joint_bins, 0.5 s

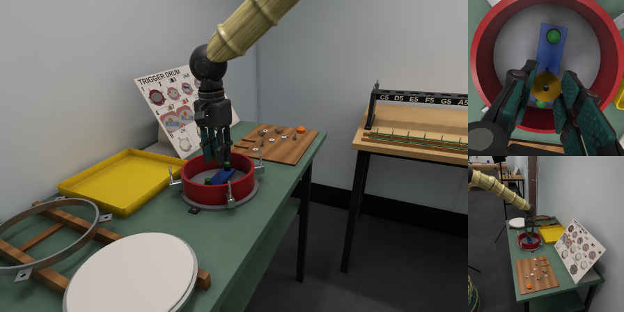R joints 137 -5 8 86 -2 -51 -70, 841 -101 93, 0 0 -100, 99 -17 0, 30. Torso joints 527. Base. Camera 490 482 417, 41 -80 -44, -90 -43 -6

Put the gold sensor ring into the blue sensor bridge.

123 127 128 127 127 133 129 0 128 128 128 128
